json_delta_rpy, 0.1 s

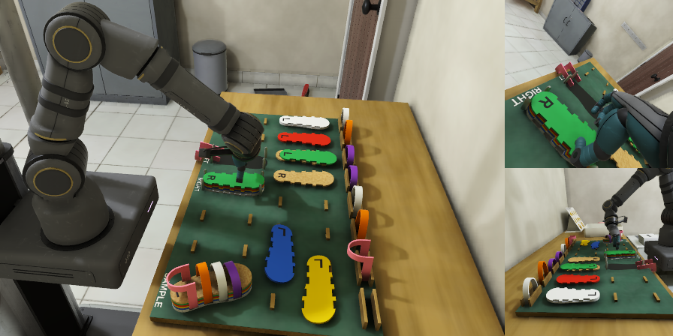R 388 175 62, -3 5 -100, -2 100 5, 30, tips 13 10 91, 13 69 92, 5 36 62. Base. Camera 488 -570 650, -8 79 -61, 99 10 1

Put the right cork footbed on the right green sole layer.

{"arm": {"position": {"x": 21.8, "y": 6.0, "z": 0.0}, "rotation": {"roll": -0.5, "pitch": -0.4, "yaw": -0.2}}}
